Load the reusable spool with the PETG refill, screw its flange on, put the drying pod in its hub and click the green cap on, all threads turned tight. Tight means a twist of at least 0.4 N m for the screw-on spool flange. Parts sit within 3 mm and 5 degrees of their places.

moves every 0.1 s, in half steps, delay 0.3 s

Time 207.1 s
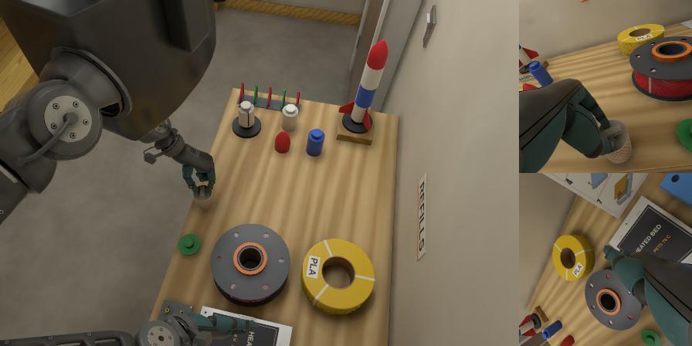C557 R487699315535519592534589468030t555604575i526643597m504654602r482645597e397606266 L461738394501595470400500496007t515469624i516438625m506456574r490460567e442661493

L504508500t501493500i500499500
Lt501492499
Lt501491499
Lt500495498i500503499r500500499
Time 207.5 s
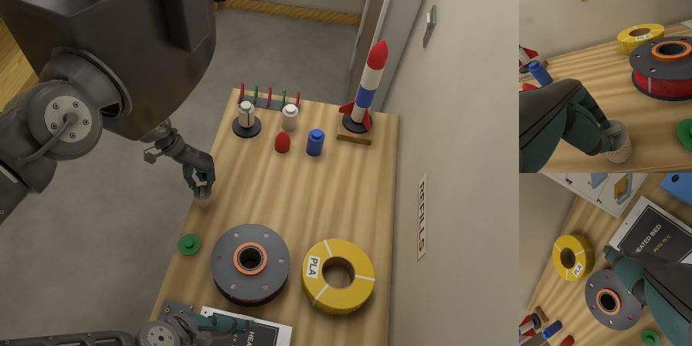C557 R487699315535519592534589468030t555604575i526643597m504654602r482645597e397606266 L461738394501595470400500496005t514467625i515438626m506456574r490460567e442661493

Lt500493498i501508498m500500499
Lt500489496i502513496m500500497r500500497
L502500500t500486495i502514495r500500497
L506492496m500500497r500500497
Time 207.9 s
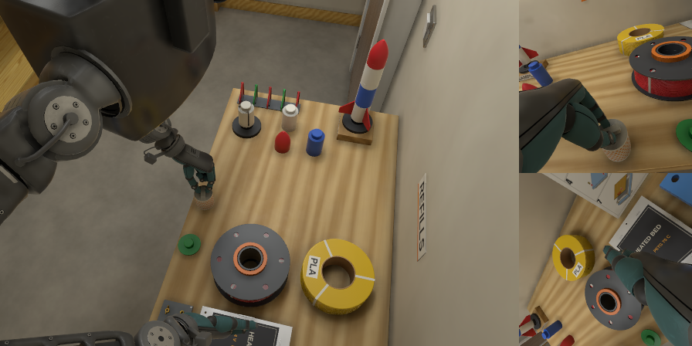C557 R487699315535519592534589468030t555604575i526643597m504654602r482645597e397606266 L461738394501595469400500496000t516462625i515439626m506456574r490460566e442661493

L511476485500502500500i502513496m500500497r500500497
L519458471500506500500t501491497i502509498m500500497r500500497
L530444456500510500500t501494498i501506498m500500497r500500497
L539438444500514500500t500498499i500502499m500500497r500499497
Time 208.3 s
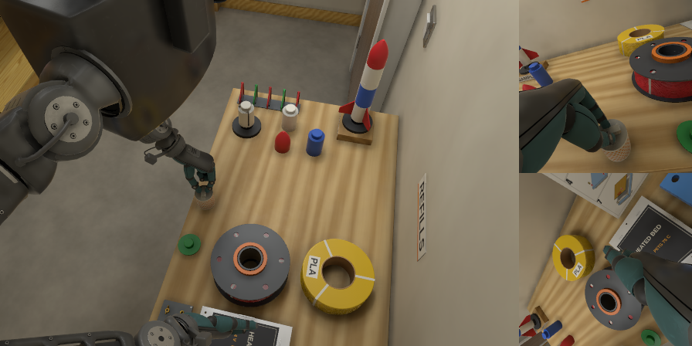C557 R487699315535519592534589468030t555604575i526643597m504654602r482645597e397606266 L462736393501595470400500497000t515461624i516440625m506456571r490460562e442661493

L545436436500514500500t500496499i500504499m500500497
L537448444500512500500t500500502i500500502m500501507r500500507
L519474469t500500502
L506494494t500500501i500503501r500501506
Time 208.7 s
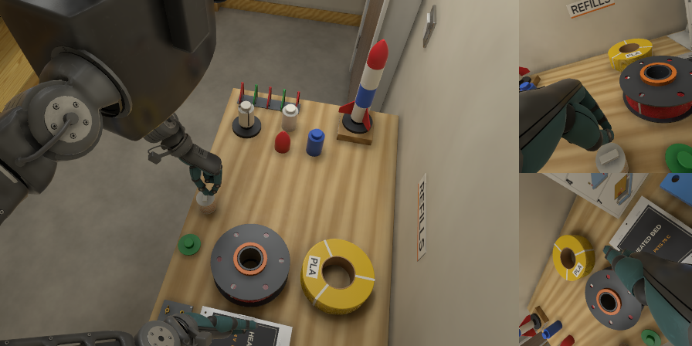C557 R487699315535519592534589468030t555604575i526643597m504654602r482645597e397606266 L471723380498595470400500506000t515457623i516445624m507456567r490459559e441663488

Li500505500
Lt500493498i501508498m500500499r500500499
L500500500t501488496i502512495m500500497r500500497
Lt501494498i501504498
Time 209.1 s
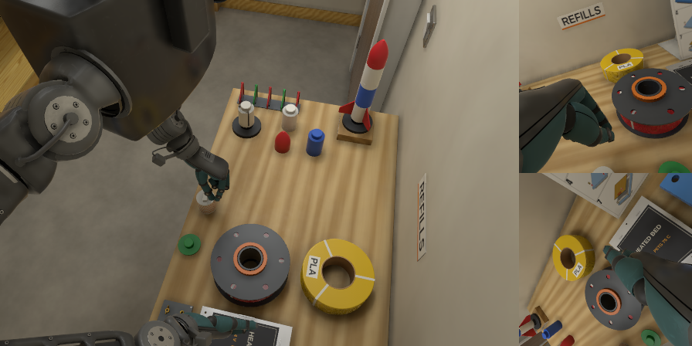C557 R487699315535519592534589468030t555604575i526643597m504654602r482645597e397606266 L472721378498595470400500508000t515458625i516445626m506457575r490460566e441665486

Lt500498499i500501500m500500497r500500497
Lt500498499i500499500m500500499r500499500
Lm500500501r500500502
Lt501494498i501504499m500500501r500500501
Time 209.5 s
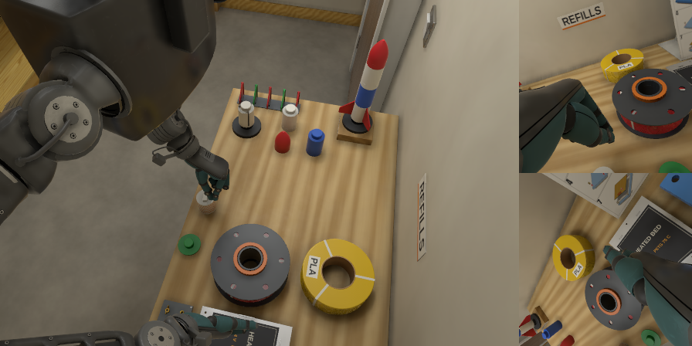C557 R487699315535519592534589468030t555604575i526643597m504654602r482645597e397606266 L472721378498595470400500508000t515460625i517449625m507457571r490460563e441665486

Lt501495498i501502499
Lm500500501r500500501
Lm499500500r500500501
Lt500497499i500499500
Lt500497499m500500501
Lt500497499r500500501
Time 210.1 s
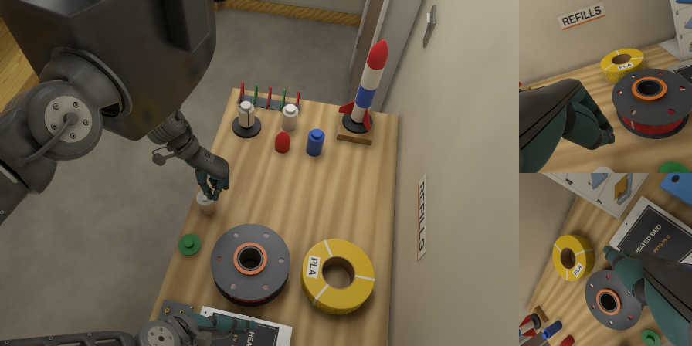C557 R487699315535519592534589468030t555604575i526643597m504654602r482645597e397606266 L472721378498595470400500508000t515461625i518450625m506457572r490460565e441665486

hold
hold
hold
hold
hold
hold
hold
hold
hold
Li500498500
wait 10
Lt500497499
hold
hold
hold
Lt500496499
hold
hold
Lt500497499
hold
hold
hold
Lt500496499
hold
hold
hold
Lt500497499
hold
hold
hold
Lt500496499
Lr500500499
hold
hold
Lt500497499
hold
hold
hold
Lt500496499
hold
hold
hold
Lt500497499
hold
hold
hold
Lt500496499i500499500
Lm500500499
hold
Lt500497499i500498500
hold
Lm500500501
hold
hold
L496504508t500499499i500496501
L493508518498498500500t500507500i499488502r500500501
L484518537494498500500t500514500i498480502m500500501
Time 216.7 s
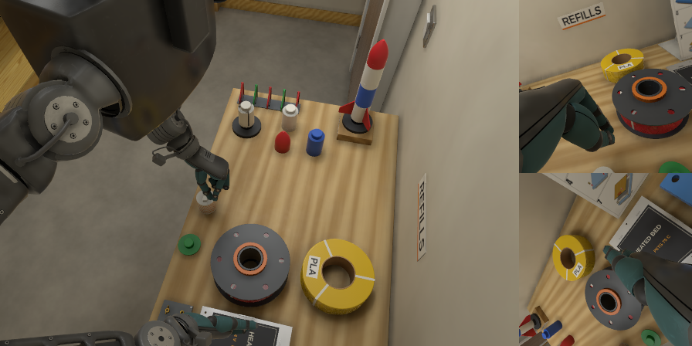C557 R487699315535519592534589468030t555604575i526643597m504654602r482645597e397606266 L472721378498595470400500508000t514461625i518450625m506457573r490460565e441665486

L477526553492496500500t500515500i497480501
L471532565492496500500t500510500i498487499r500500501
L471532565490494500500t500504500i499496498
L477528553492496500500t501500500
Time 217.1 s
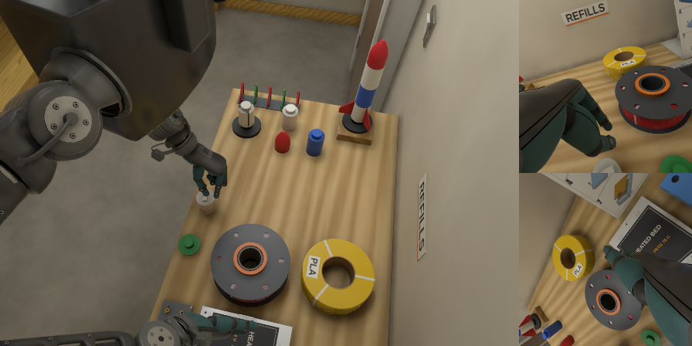C557 R487699315535519592534589468030t555604575i526643597m504654602r482645597e397606266 L468725387498594466400500506015t514475624i516432627m506457574r490460566e443662493

L482520539494496500500
L491510520
hold
Lt500499500
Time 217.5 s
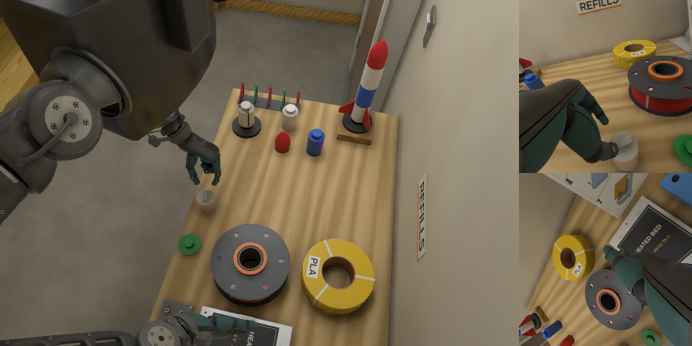C557 R487699315535519592534589468030t555604575i526643597m504654602r482645597e397606266 L464730396499592461400500503017t515476624i515430626m506457574r490460566e446657502

hold
Lt500498500i500501500
L500506496t500497499i500503499r500500499
L499512488500496500500t500499500i499500500r500501500
L499522480500492500500t500497499i500502499r500500499
L499530474500490500500t501493499i501506499m500500498r500500498
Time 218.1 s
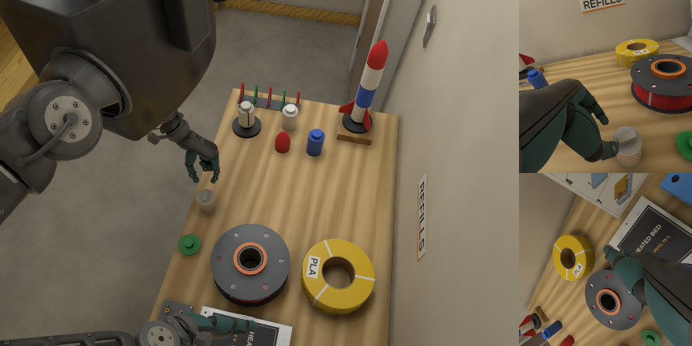C557 R487699315535519592534589468030t555604575i526643597m504654602r482645597e397606266 L464730397499592461400500503015t515474624i515431625m506457574r490460566e447656502

L499532476t501488497i502511497m500500497r500500497
L499528482500496500500t499502501i499497501m500500499r500500499
L500522490t499501502i499498502m500500502r500500502
L502516492
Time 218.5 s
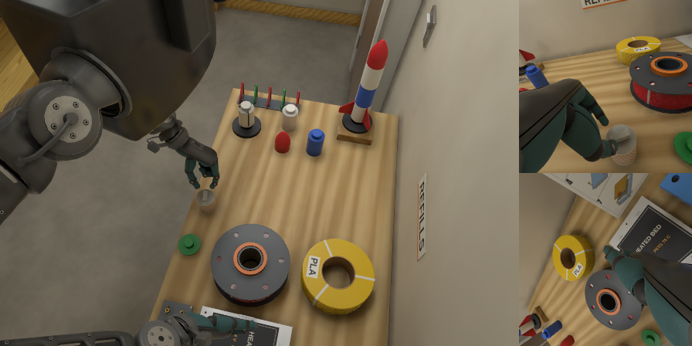C557 R487699315535519592534589468030t555604575i526643597m504654602r482645597e397606266 L464735393501592461400500497008t516469623i516435624m506457573r490460565e444660496

L502508496t500497500i500503500
Lt500495500i500506500
Li500506500
Li500506500
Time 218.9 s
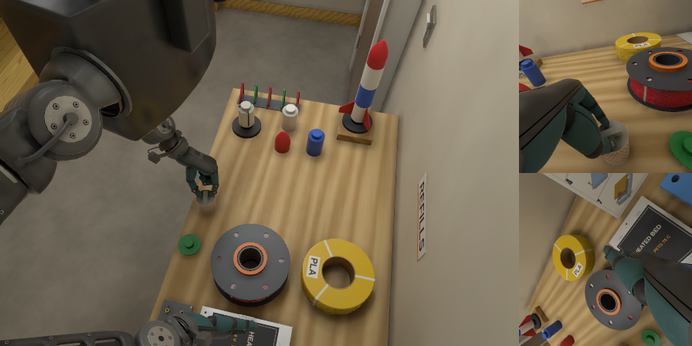C557 R487699315535519592534589468030t555604575i526643597m504654602r482645597e397606266 L464738390502592461400500496008t515469625i515434626m506457574r490460566e443662493

Lt499499500i501508500
Li501509499
Li501510499
Lt500495499i501507498
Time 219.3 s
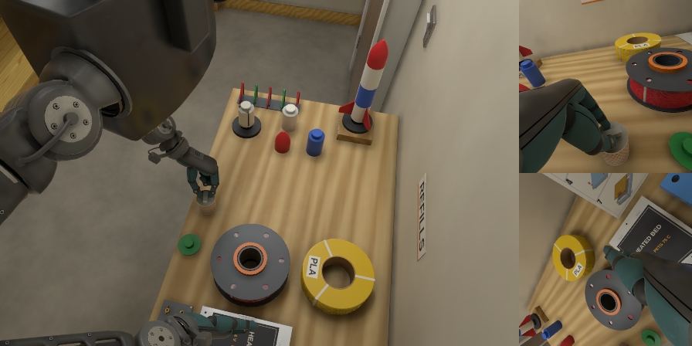C557 R487699315535519592534589468030t555604575i526643597m504654602r482645597e397606266 L464738390502592461400501496003t516466625i515439627m506457574r490460566e443662493

Lt500490497i502511496m500500498r500500498
Lt501485495i503515494m500500497r500500497
Lm500500497
L498506500i502515494m500500497r500500497
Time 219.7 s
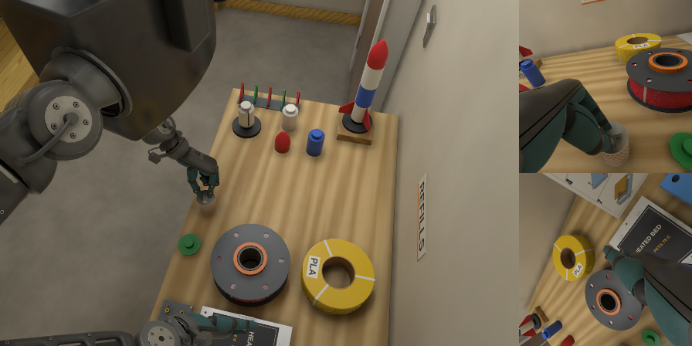C557 R487699315535519592534589468030t555604575i526643597m504654602r482645597e397606266 L464738390502592461400500496001t516466625i516443627m506457574r490460566e443662493

L500502500m500500497r500500497
L500500500m500500497
L500498500m500500497r500500497
L500494500m500500497
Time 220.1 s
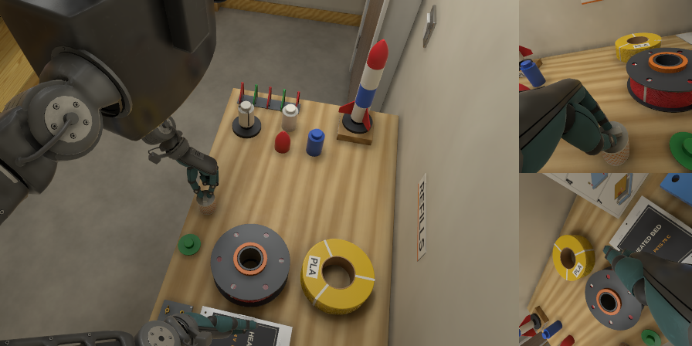C557 R487699315535519592534589468030t555604575i526643597m504654602r482645597e397606266 L464738390502592461400500496000t516465624i516443626m506457570r490460562e443662493

L500492500t500491498i501510497m500500497r500499497
L498488500t500493498i501508498m500500497
L500484500m500499498r500498499
L500484500m500499500
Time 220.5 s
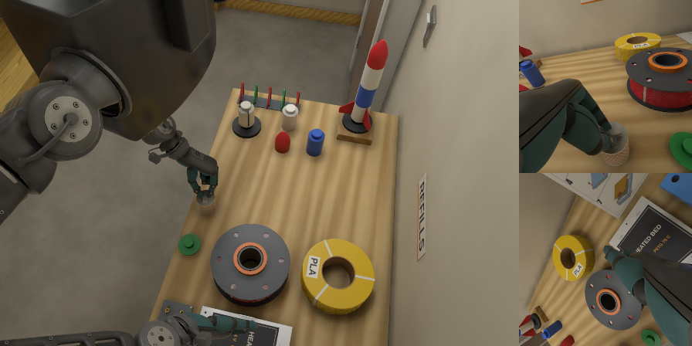C557 R487699315535519592534589468030t555604575i526643597m504654602r482645597e397606266 L464738390502592461400500496000t516465624i516443626m507456567r490460559e443661493

Lt501491498i502509497r500499501
Lt501490497i502510496
Lt502489497i502512496m500500499r500500499
Lt502487496i502513495m500500498
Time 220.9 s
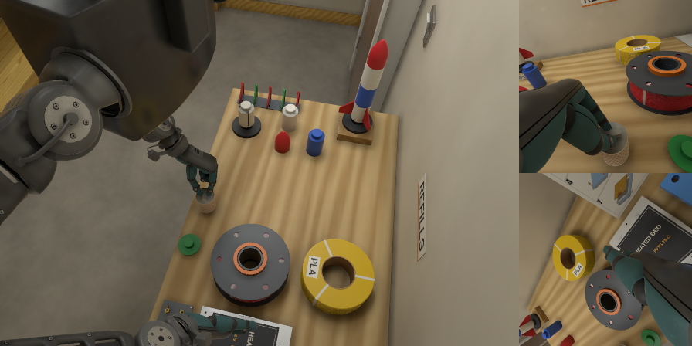C557 R487699315535519592534589468030t555604575i526643597m504654602r482645597e397606266 L464735390502592461400500496001t515466625i516443626m507456565r490458557e443661494

L502496500t502486495i502515494
L502488498t502485495r500499499
L509474488500502500500m500500499
L517460473500504502500
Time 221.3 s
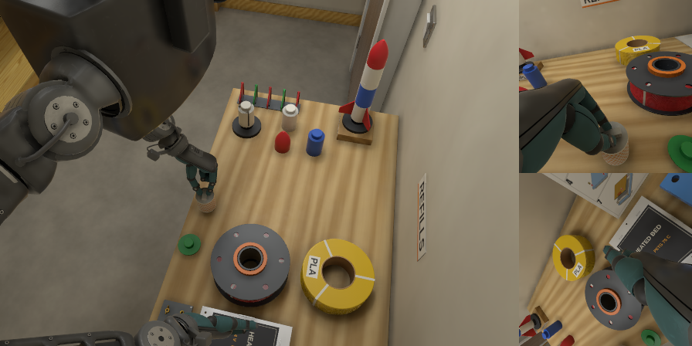C557 R487699315535519592534589468030t555604575i526643597m504654602r482645597e397606266 L464735390502592461400500496001t515465625i516444626m507455564r490458557e443661494

L530444454500508500500e499512484
L539434440500510500500e501520472
L549438430500512500500
L552448423500514500500
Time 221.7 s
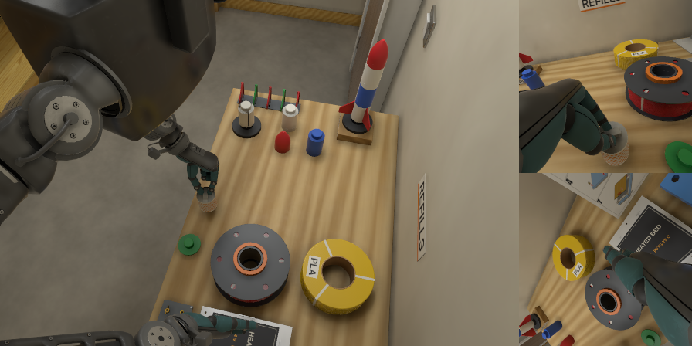C557 R487699315535519592534589468030t555604575i526643597m504654602r482645597e397606266 L467727385500592461400500499001t515465625i516444626m507455563r490457556e442661493

L558466421500516500500
L558482417498516500500
L560494415498516500500
L560500413500514500500e538546420
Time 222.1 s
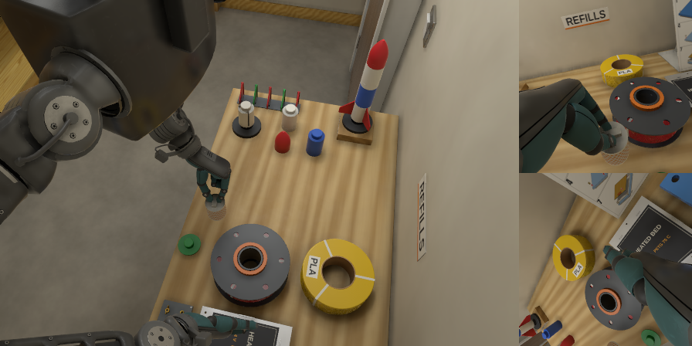C557 R487699315535519592534589468030t555604575i526643597m504654602r482645597e397606266 L476717372497592462400500508001t515465625i516444626m507455563r490457556e442668482

L558502419500514500500
L552502425500514500500
L541500442500512500500e545528448
L528498459498508500500e552526467
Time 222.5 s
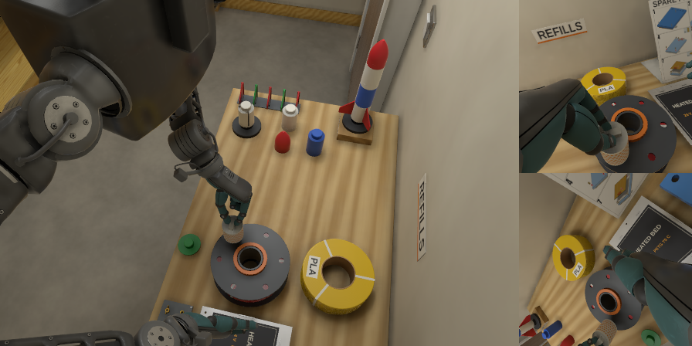C557 R487699315535519592534589468030t555604575i526643597m504654602r482645597e397606266 L488716354493592462402500518001t515465625i516444626m507455563r490457556e449677466

L515500481e541518486
L506500494e520508497
hold
hold
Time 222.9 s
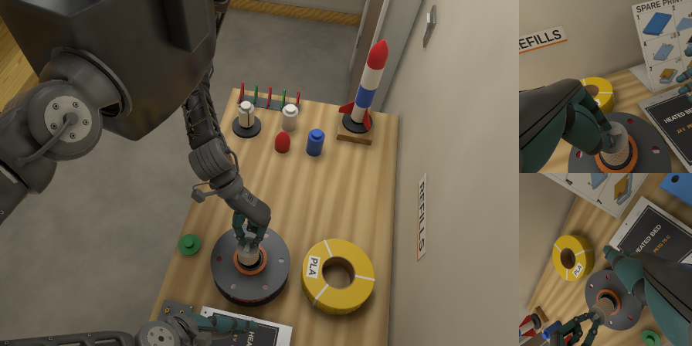C557 R487699315535519592534589468030t555604575i526643597m504654602r482645597e397606266 L496716343490592462403500526001t515465625i516444626m507455563r490457556e459682458

L500502504
L498502506
L498504506
L498508506i502514495
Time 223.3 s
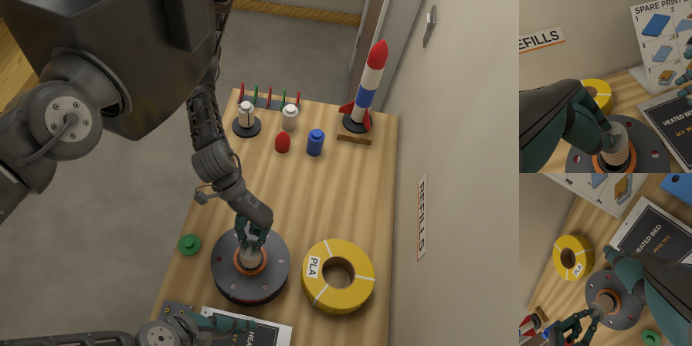C557 R487699315535519592534589468030t555604575i526643597m504654602r482645597e397606266 L496716343490592462403500526001t515465625i516444626m507455563r490457556e459682458

L498512506
L498516504
L500520500
L500528500
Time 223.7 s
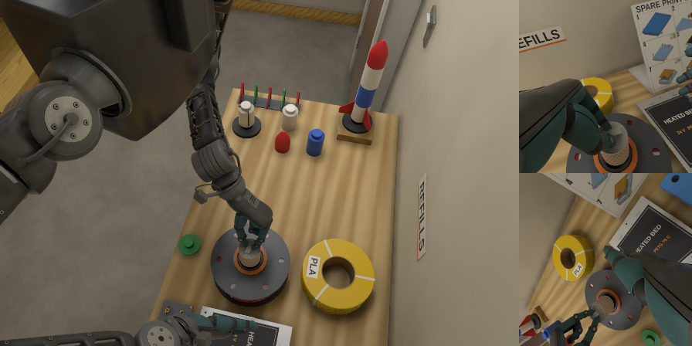C557 R487699315535519592534589468030t555604575i526643597m504654602r482645597e397606266 L496717345490592462403500526001t515465624i516443626m507455563r490457556e459682460

L500538500
L500546500
L500550500
L500550502
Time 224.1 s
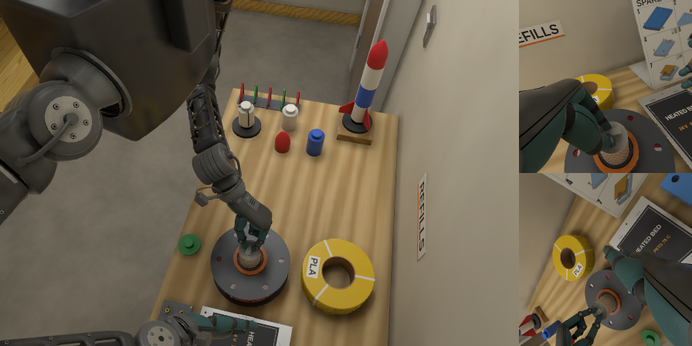C557 R487699315535519592534589468030t555604575i526643597m504654602r482645597e397606266 L496722345490592462403500526001t515465624i516443626m507455563r490457556e460682460

L500544502
L500536502e512502497
L500524500t502487496i502512496
L500514500t502489497i502511497
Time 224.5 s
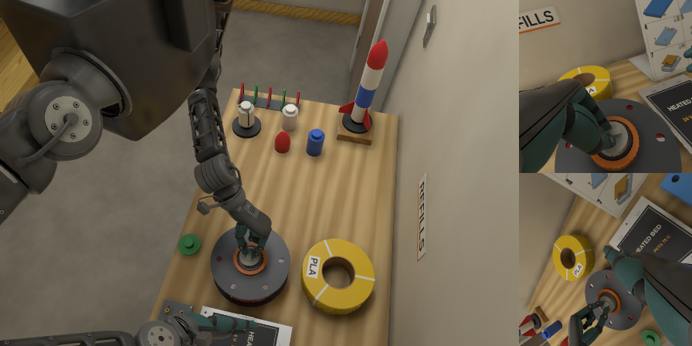C557 R487699315535519592534589468030t555604575i526643597m504654602r482645597e397606266 L496733345490592462403500526001t516465624i516443626m507455563r490457556e461682460

L500506500t502493498i501507498
Lm500500501r500501501
Lm500500502r500501502
Lt501492498
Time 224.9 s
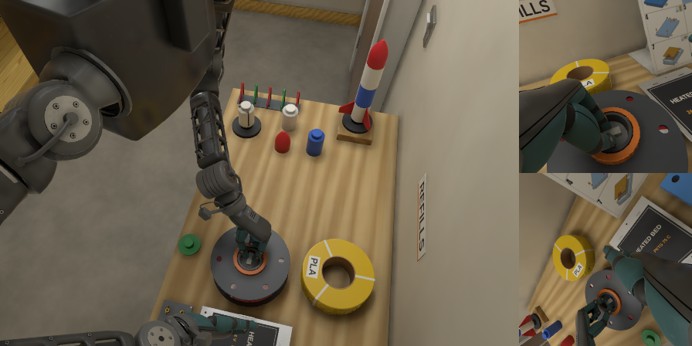C557 R487699315535519592534589468030t555604575i526643597m504654602r482645597e397606266 L496737345490592462403500526001t516465625i516443626m507455563r490457556e462682460

Lt501494498i501506498
Lt500498500i500502500m500500499r500500499
L500498500t500501500i500499500
L500490500t500503500i500497500
L498482502t500505499i499495499
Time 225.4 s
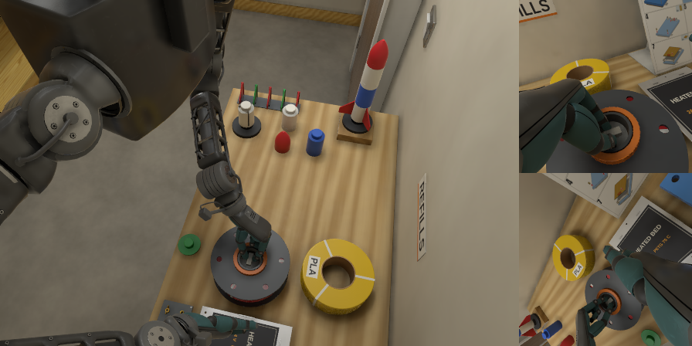C557 R487699315535519592534589468030t555604575i526643597m504654602r482645597e397606266 L496737345490592462403500526002t516466625i516442627m507455564r490458557e462682460

L490470506500502500500t500507500i499492499m500500503r500501504
L479464513500506500500t499503500i499495499m500499504r500502506
L455470524500514500500t499508500i500489500m500501504r500502506
L432484537500520500500i500492500m500503505r500501505
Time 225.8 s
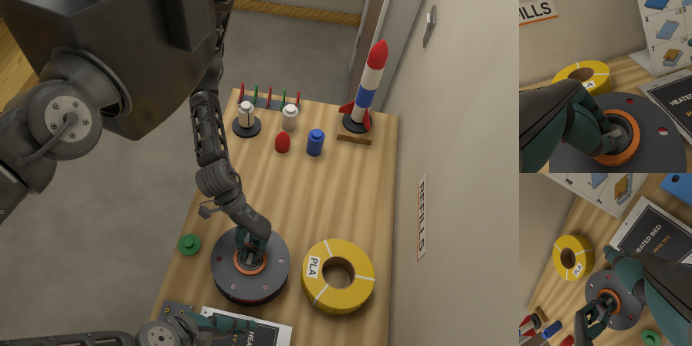C557 R487699315535519592534589468030t555604575i526643597m504654602r482645597e397606266 L495733345490592462403500526009t516471624i515438626m507455564r490458558e461682461

L414496546498524500500m500502505e495484566
L410504550498524502500m499500505r500500502e499482570
L410514550498526502500e501482564
L414524548498524502500r500500501e503482556
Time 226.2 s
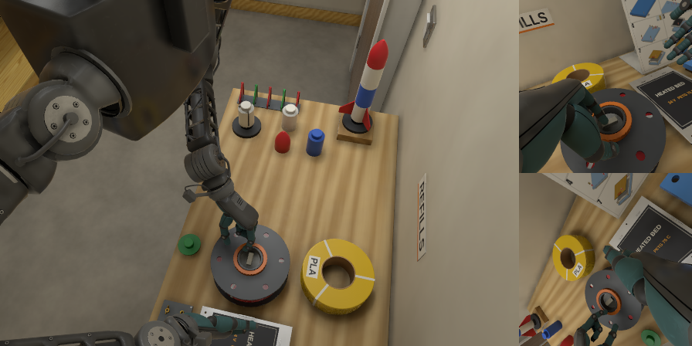C557 R487699315535519592534589468030t555604575i526643597m504654602r482645597e397606266 L482729352485592463408500538020t515478624i515428625m507458571r490460565e459680471

L424540542498522500500m500500501
L438552535500518500500
L457548524500512502500
L473536515500508502500
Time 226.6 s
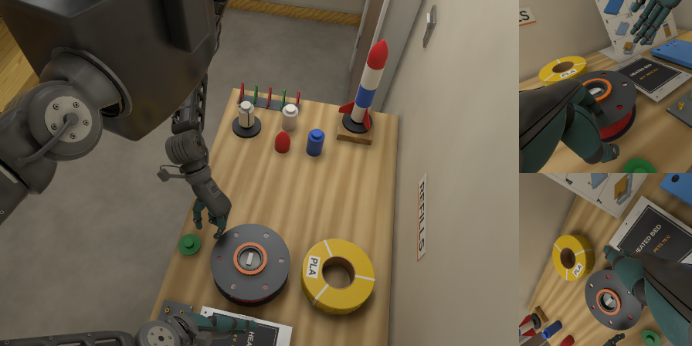C557 R487699315535519592534589468030t555604575i526643597m504654602r482645597e397606266 L465734362478591465415500553022t515479624i515427625m506457573r490460566e459676483

L488520507
hold
hold
L500498500
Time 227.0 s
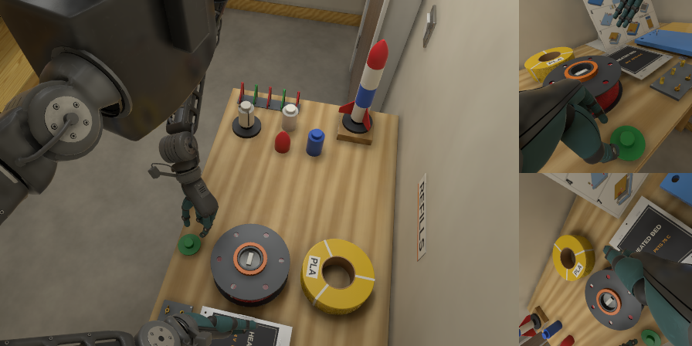C557 R487699315535519592534589468030t555604575i526643597m504654602r482645597e397606266 L458742366476591467419500559021t515479624i515427625m506457574r490460566e459675484

L500500498
L496506494
L493512486
L489520481
L487528479
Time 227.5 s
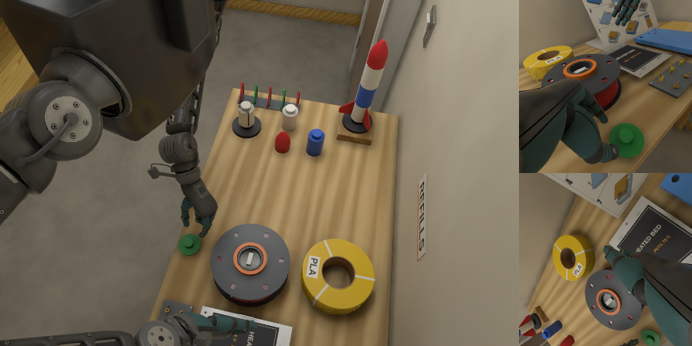C557 R487699315535519592534589468030t555604575i526643597m504654602r482645597e397606266 L457743365475591467419499558021t515479624i515427625m506457574r490460566e459675484

L487528483
L491524488t500495500i500505500
L496518492
L498514494t500495500i500505500
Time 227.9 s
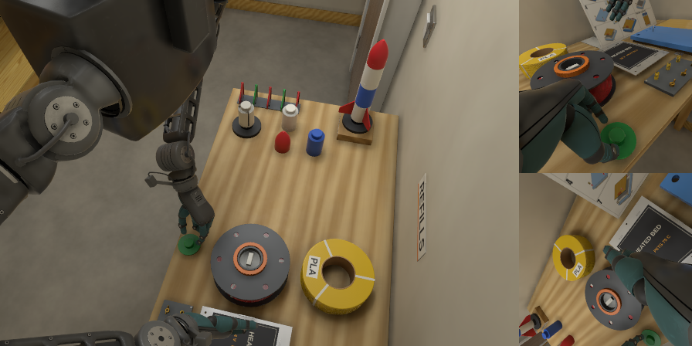C557 R487699315535519592534589468030t555604575i526643597m504654602r482645597e397606266 L455747361476591467419500558021t515479624i515427625m506457574r490460566e457677479

L498506498t500496500i500506500
Lt500496500
Lt500496500i500506500
Lt500499499i500502499
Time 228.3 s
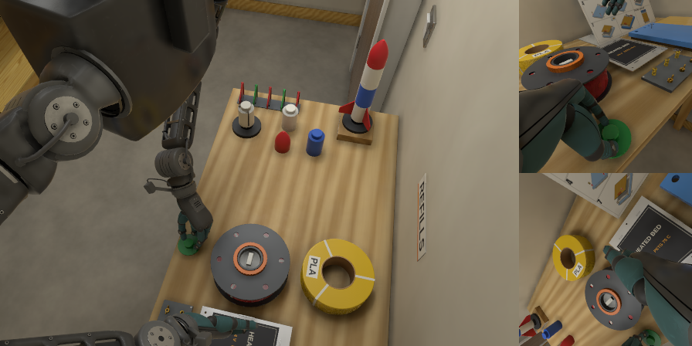C557 R487699315535519592534589468030t555604575i526643597m504654602r482645597e397606266 L454750360476591467419500558013t515473624i515434626m506457574r490460566e457677477

Lt500493498i501508498m500500499r500500499
Lt501486496i502514496m500500497r500500497
Lt501488497i502512497
Lt500490497i501509497m500500497r500500497
Lt500488497i501510497m500500497r500500497
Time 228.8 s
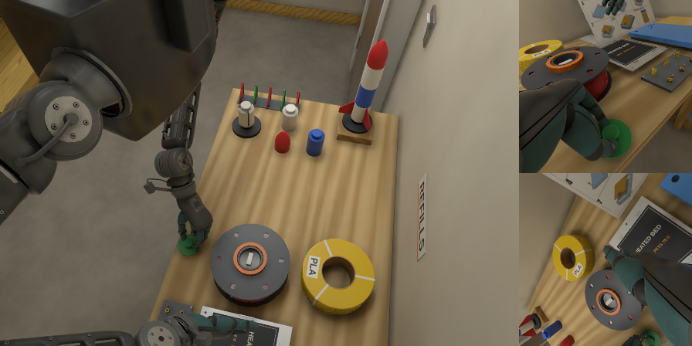C557 R487699315535519592534589468030t555604575i526643597m504654602r482645597e397606266 L454750360476591467419500558010t515472624i516437625m506457572r490460564e457677477

L500502500t501486496i502512496m500500497
Lt501491498i501508498m500500497r500500497
L500496500t501489497i501510497m500500497r500499497
L502486498t501488497i501511497m500500497e506500504
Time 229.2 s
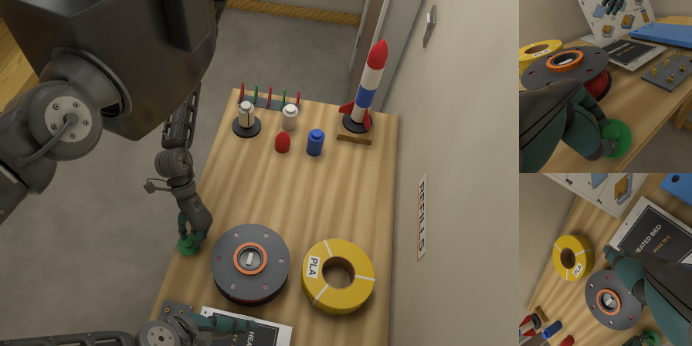C557 R487699315535519592534589468030t555604575i526643597m504654602r482645597e397606266 L454750360476591467419500558010t515472624i516437625m506457568r490460561e457677477

L508464496t500489497i501510497m500500497r500499497e506498508
L516444493498496498500t500493498i501506498r500499498e502496510
L522428491500494500500m500499498
L531420486500492500500r500499499
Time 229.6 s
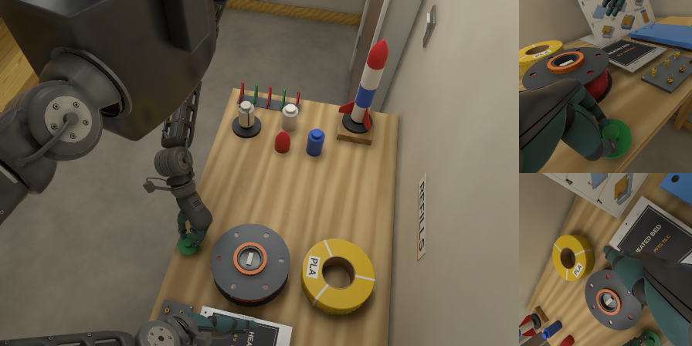C557 R487699315535519592534589468030t555604575i526643597m504654602r482645597e397606266 L455747360476591467419500558010t515472624i515436625m506457565r490459558e457677478

L547430482500490500500t501493499r500499500
L559450477500486500500
L573474472500484500500
L581490468500482500500e514518463
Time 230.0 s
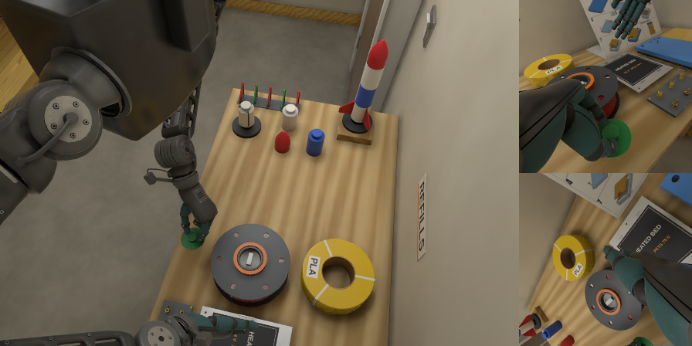C557 R487699315535519592534589468030t555604575i526643597m504654602r482645597e397606266 L461732357478591465416500554011t515472624i515436625m506456563r490458556e457676479

L586498466500480498500
L588500466500480498500
L581502468500482500500
L577502472500482500500
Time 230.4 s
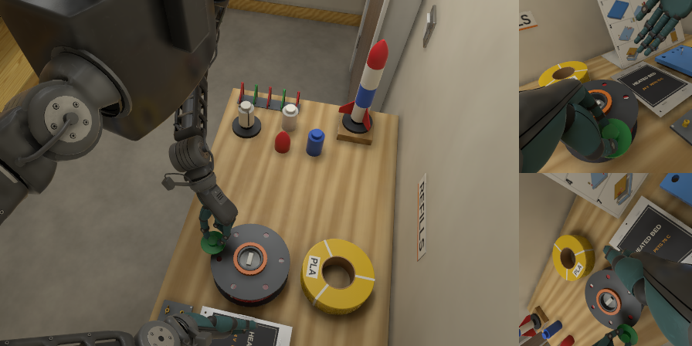C557 R487699315535519592534589468030t555604575i526643597m504654602r482645597e397606266 L478728351482591463410500543011t515472624i515436625m506456563r490457556e459680472

L559500477500486500500
L539500484500492500500e515508477
L520500493500496500500
hold
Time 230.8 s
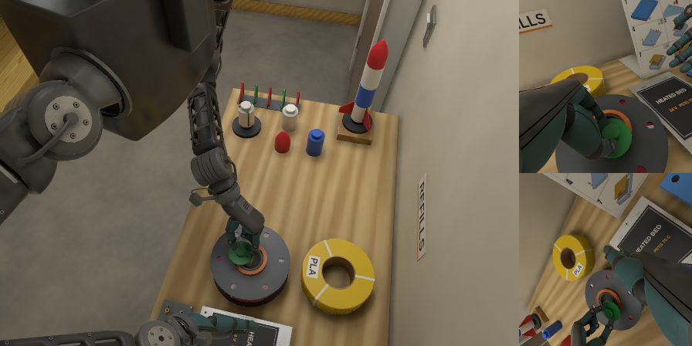C557 R487699315535519592534589468030t555604575i526643597m504654602r482645597e397606266 L493728345487591461405500532011t515472624i515436625m506456563r490457556e461682463

hold
hold
hold
L500502500
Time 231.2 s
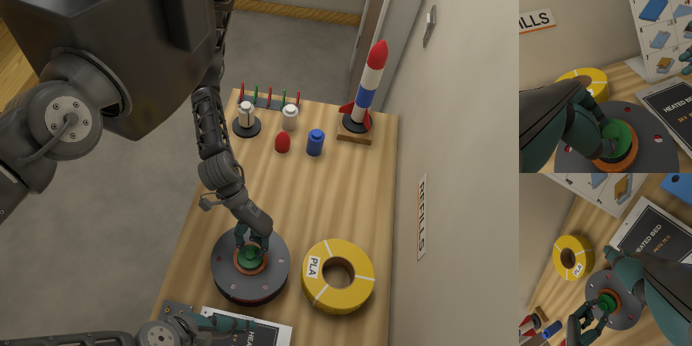C557 R487699315535519592534589468030t555604575i526643597m504654602r482645597e397606266 L496728344487591461405500530011t515472624i515436625m506456563r490457556e462683461

L500506500
L502508502
L502512502
L502514500
L500516500
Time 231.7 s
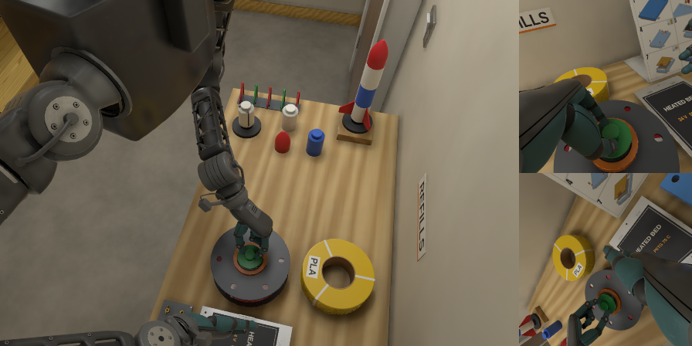C557 R487699315535519592534589468030t555604575i526643597m504654602r482645597e397606266 L496729344487591461405500530011t515472624i515436625m506456563r490457556e462683461

L500514500
L500516500
L500520500t500491498i501508498
L498524500t500489497i501509498m500499500
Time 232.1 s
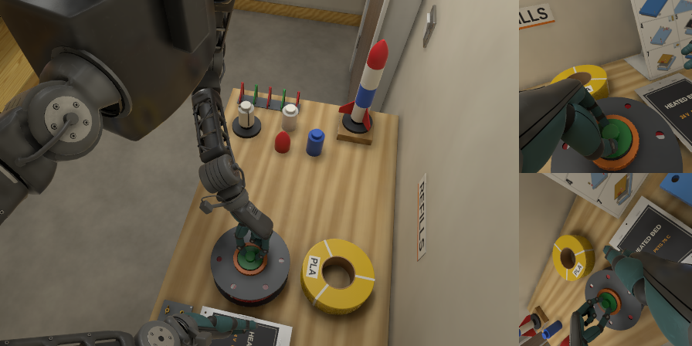C557 R487699315535519592534589468030t555604575i526643597m504654602r482645597e397606266 L496732344487591460405500530011t516472624i515436625m506456563r490457556e462683461

L498524502t500487496i501511497
Lt501485496i502513496r500500499
L498524500t500483496i502514496
Lt501482495i503515495
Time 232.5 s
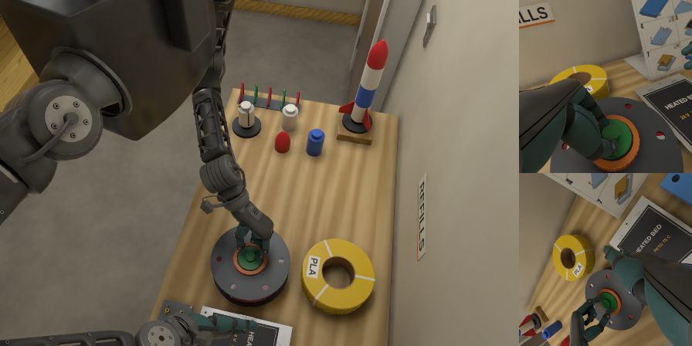C557 R487699315535519592534589468030t555604575i526643597m504654602r482645597e397606266 L496732344487591460405500530012t516473624i515437625m506455563r490457556e463683461

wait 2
L496516500
L496508500
L496502500
L496496500
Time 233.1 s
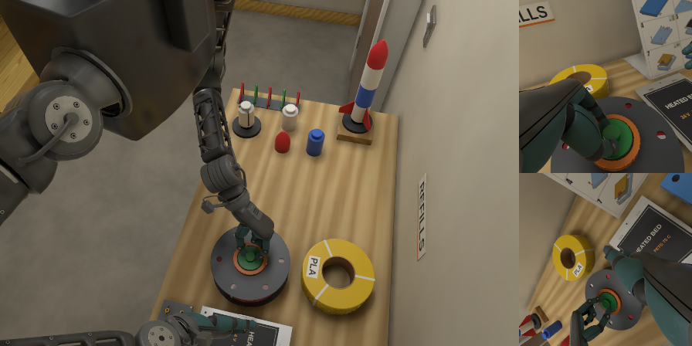C557 R487699315535519592534589468030t555604575i526643597m504654602r482645597e397606266 L496732344487591460405499530011t517473624i516438625m506455563r490457556e463683461

L498494498
Lt500487497i501513496m500500499
Lt501485496i502516495
hold
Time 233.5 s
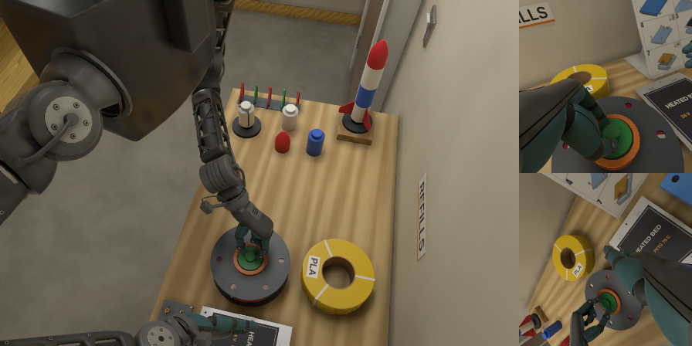C557 R487699315535519592534589468030t555604575i526643597m504654602r482645597e397606266 L496732344487591461405500530010t516471624i516437625m506455563r490457556e462683461

hold
L500496500t501488497i502513496
L500494500t500496499i500504499
L500488502t500501500i500499500
L502480506t500503500i500497500
L505466516t500505500i500495500
L507450524t500510500i500489500m500501505r500502504e503498522
